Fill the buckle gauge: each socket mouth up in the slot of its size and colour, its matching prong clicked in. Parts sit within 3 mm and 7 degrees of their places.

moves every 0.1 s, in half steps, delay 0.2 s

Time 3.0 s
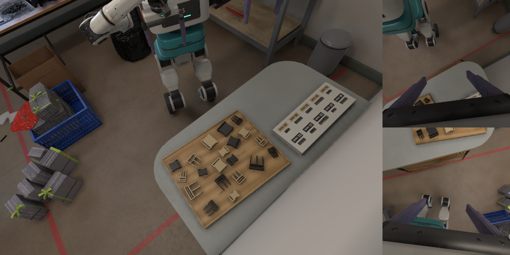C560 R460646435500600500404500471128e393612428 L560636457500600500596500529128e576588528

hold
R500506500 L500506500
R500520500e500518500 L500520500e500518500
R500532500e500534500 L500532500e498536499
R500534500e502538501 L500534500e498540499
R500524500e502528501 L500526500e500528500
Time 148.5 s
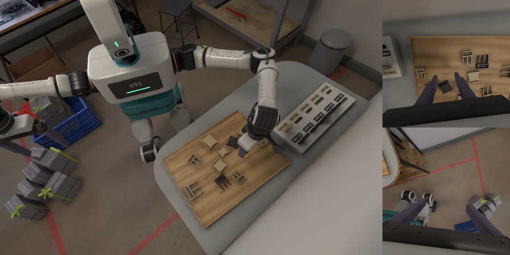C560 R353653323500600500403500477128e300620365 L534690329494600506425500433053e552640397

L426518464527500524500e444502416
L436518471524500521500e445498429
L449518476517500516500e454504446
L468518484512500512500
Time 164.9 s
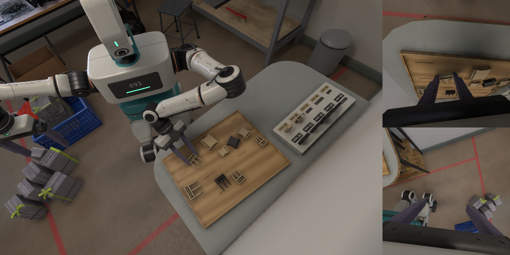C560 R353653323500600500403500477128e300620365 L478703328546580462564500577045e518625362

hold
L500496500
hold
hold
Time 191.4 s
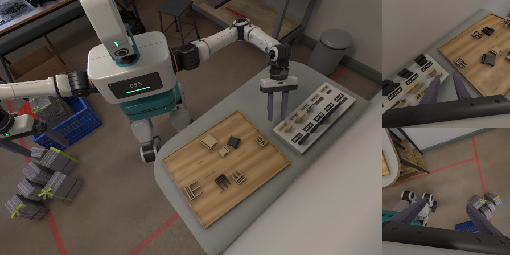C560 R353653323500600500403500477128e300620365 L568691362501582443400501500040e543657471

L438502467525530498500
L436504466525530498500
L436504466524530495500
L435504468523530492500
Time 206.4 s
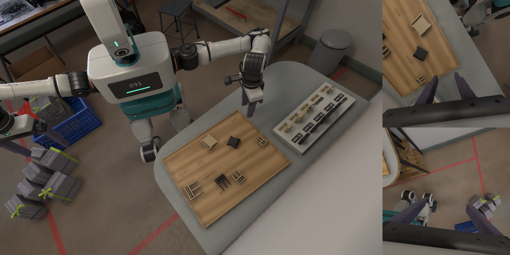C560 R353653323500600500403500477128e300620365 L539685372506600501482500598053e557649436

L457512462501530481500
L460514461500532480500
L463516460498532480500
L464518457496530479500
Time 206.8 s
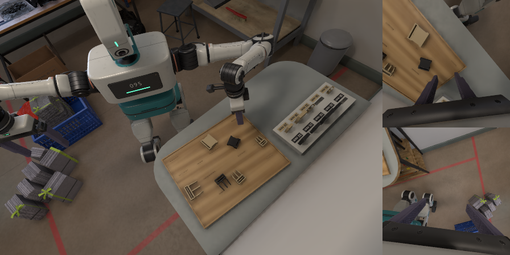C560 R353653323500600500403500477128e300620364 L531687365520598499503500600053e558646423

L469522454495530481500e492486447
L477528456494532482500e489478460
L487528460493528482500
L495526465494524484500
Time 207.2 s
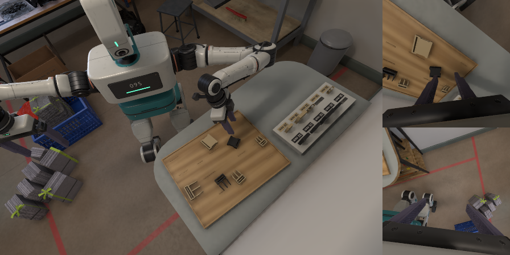C560 R353653323500600500403500477128e300620364 L523691356535593491526500597053e556643409

L503522473494520489500
L505516483494514493500
L504510491497508497500
L503504497
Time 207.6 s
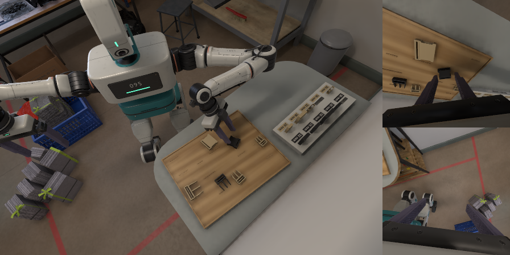C560 R353653323500600500403500477128e300620364 L522697348543588479544500590053e555643404

hold
hold
hold
L500510500
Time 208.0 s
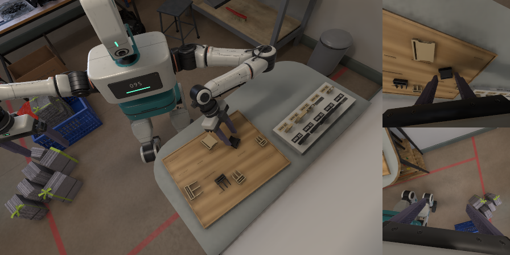C560 R353653323500600500403500477128e300620364 L522698347544587477547500588053e555644404

L500522500
L500526500
L500522500
L500516500
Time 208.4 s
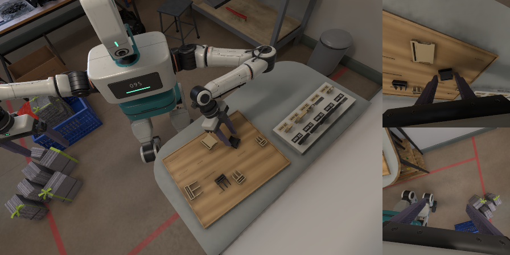C560 R353653323500600500403500477128e300620364 L522699347544587477547500588053e555644404

L500510500
hold
hold
L500500500500502500460
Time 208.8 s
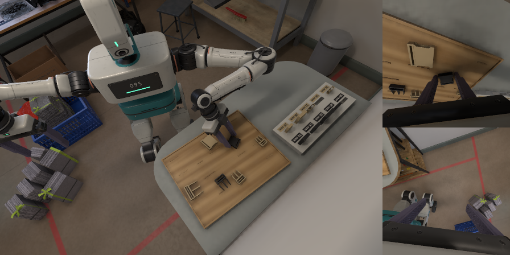C560 R353653323500600500403500477128e300620364 L522704347544587477547500588053e555646404

L500500500500502500460
L500500500500500500460
L500500500500500500460
L501498498500500500490
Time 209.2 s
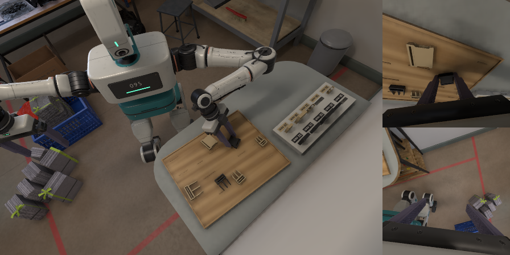C560 R353653323500600500403500477128e300620364 L522704347544587476547500588045e556646405

L501492498500500500490
L498484499500500500490
L498480499
L500480500
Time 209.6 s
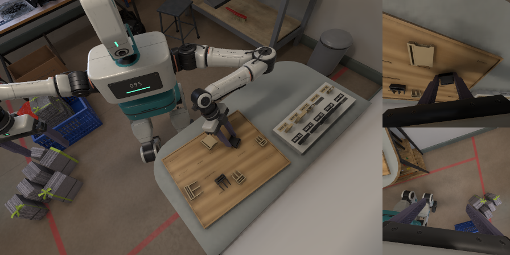C560 R353653323500600500403500477128e300620364 L522703347543587476547500588045e555646405

L502488501
hold
hold
hold
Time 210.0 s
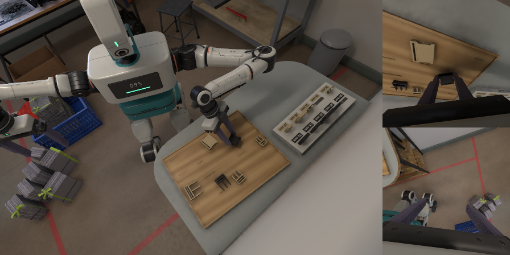C560 R353653323500600500403500477128e300620364 L522700347543587476547500588045e555645405

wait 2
L500488500497496503500
L504476502493490506500
L513466505488486508500
L523460508485482511500
L536456513484478513500
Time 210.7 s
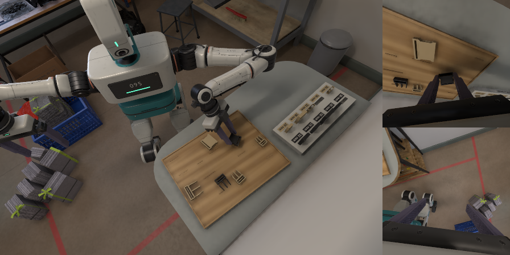C560 R353653323500600500403500477128e300620364 L523697347542587476544503590045e556644406

L548456516480474516500
L555462519480474516500
L559466520480474516500
L559470520480474516500
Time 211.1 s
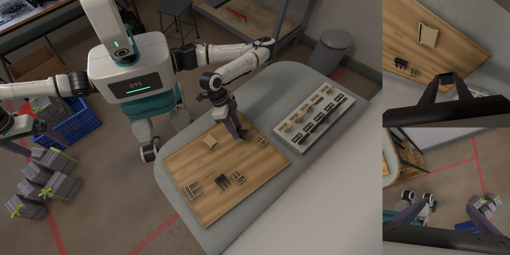C560 R353653323500600500403500477128e300620364 L530688349538588471528519594045e558644420

L561474519479472515500
L563478520479472515500
L565480521478474517500
L564482523478474517500
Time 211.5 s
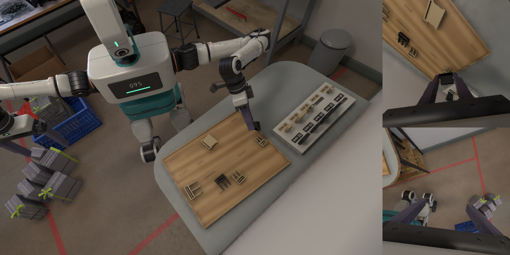C560 R353653323500600500403500477128e300620364 L541682353534588465509534594045e557648438

L564484523479474515500e478528558
L565484521480474516500
L565486521480474516500
L566488524480474516500
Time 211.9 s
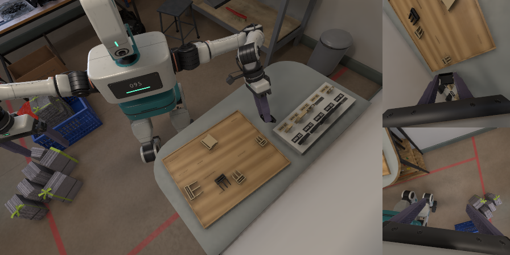C560 R353653323500600500403500477128e300620364 L555678358530585458485548586045e553654453

L566488524478472517500
L566490524478472517500
L567492522479474515500e484522523
L567494522479474515500
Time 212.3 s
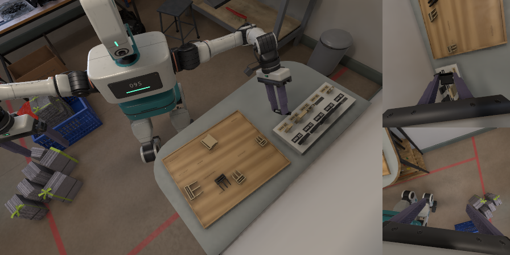C560 R353653323500600500403500477128e300620364 L572674363528582450459558571045e549658462

L567494522479474515500
L564494523480474516500
L564496523480472516500
L567498522479472515500e494516504
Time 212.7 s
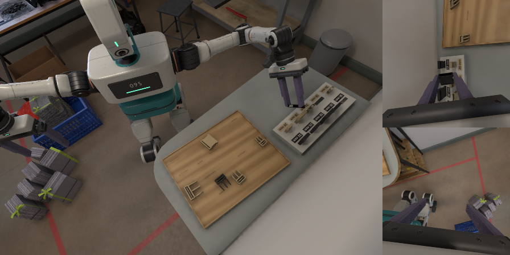C560 R353653323500600500403500477128e300620364 L586673368529576442440561551045e545662466

L566500524479474515500
L568500524478474517500
L566500524480472517500
L567502522480472516500
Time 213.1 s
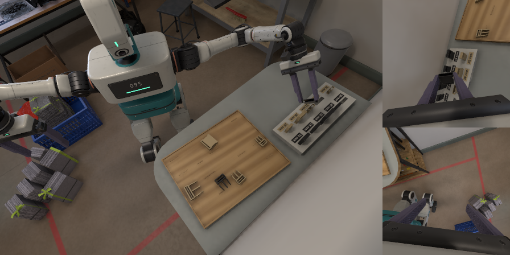C560 R353653323500600500403500477128e300620364 L601672373532571437424559528045e544665468

L567504522479474515500e499510497
L566506524479474515500e503510493
L566506524480472516500e503508493
L565508521480472516500
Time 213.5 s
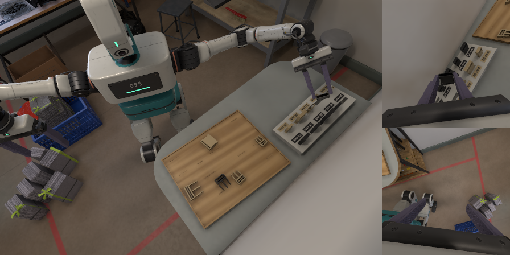C560 R353653323500600500403500477128e300620364 L616673378536565433414550503045e544666468

L565510521479474515500
L564514523479474515500
L564518523480472516500
L562520522480472516500e508504486
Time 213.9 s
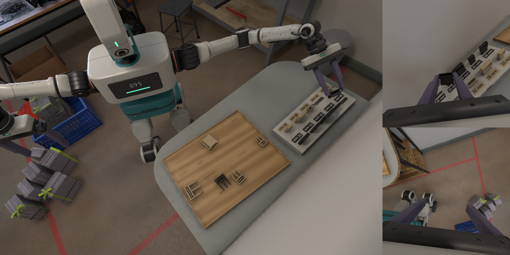C560 R353653323500600500403500477128e300620364 L630675382541559431410537478045e545666466

L561524521479472515500e509508484
L559532520479474515500
L551540519480474516500
L538540514483476515500
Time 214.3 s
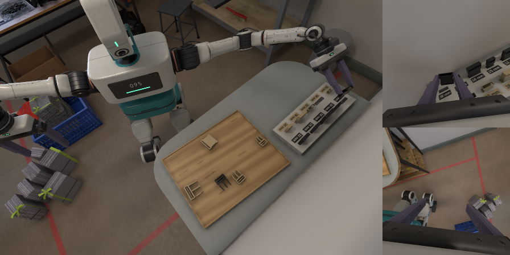C560 R353653323500600500403500477128e300620364 L642679386547555431412523458045e546667463

L525538508486482512500
L513530505491488507500
L506522502494490504500
L500510500497494503500
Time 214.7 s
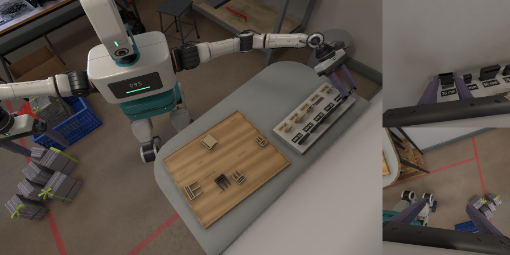C560 R353653323500600500403500477128e300620364 L653688390554551433421504439045e547668461

hold
hold
hold
L500506500
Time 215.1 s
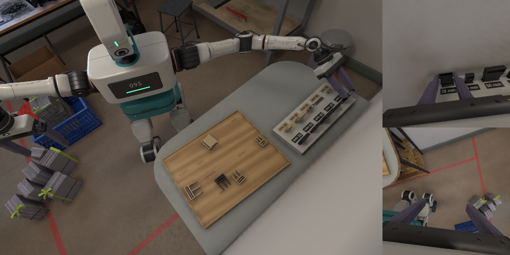C560 R353653323500600500403500477128e300620364 L653691390556550434424500435045e546669462

L500512500
L502512501
L502510501
L500508500
L500510500
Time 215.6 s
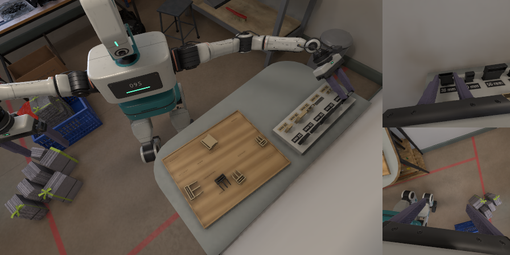C560 R353653323500600500403500477128e300620364 L653693390556550434424500436045e546669462

L500512500e499510497
L500514500
L500514500
L500510500
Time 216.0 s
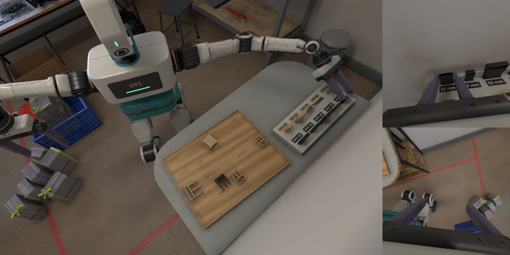C560 R353653323500600500403500477128e300620364 L653695390556550434423500436045e546670462

L500506500
L500504500
hold
hold
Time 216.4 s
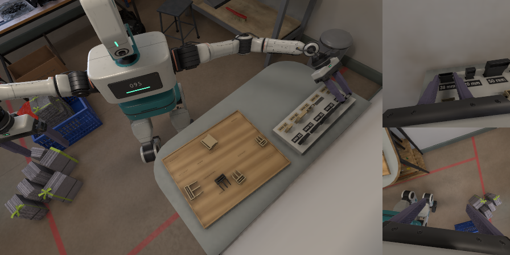C560 R353653323500600500403500477128e300620364 L653697390556550434423500436045e546671462

L500500500500500500515
L500500500500500500508
hold
hold
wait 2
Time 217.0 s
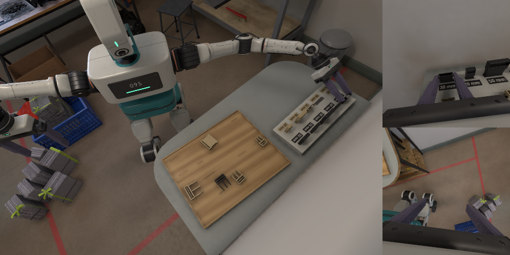C560 R353653323500600500403500477128e300620364 L653697390556550434424500436053e546671462

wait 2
L496490505
L491480511500502500500
L481474518503506497500
L472472521507512490500
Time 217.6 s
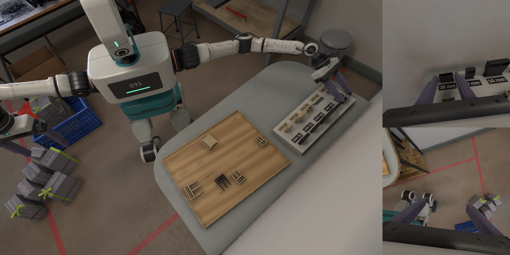C560 R353653323500600500403500477128e300620364 L653696390556550434423501436053e546671462

L456472516511518485500
L443474511514524482500e472516531
L435476501517526481500e472514530
L430480492517526481500e471516527
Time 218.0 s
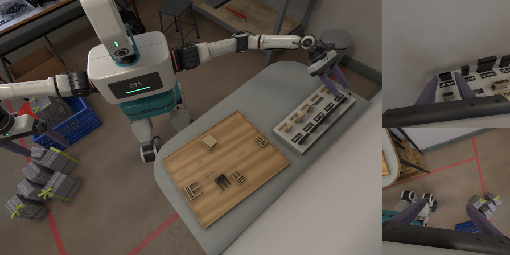C560 R353653323500600500403500477128e300620364 L647691394554550432419509442053e542672468

L428484485517528481500e474508526
L431488479515528480500e477506523
L430490475515528480500e479506519
L431490473517528479500e483506515
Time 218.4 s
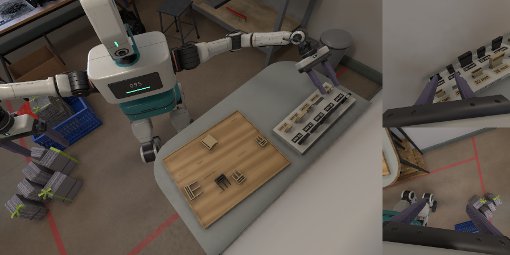C560 R353653323500600500403500477128e300620364 L632686394548551428412528461053e536675474

L432490471517528479500
L433492469517528481500
L433494469515526480500
L433496467515526480500e493500506
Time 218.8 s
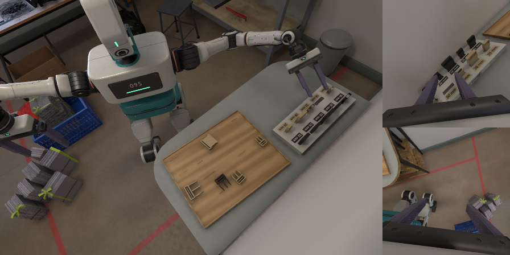C560 R353653323500600500403500477128e300620364 L617684388541553426413546484053e532676478

L434496466517528481500e497500501
L432494465517528481500e503494499
L432496465517528481500e504490502
L435498464517526481500e506488500
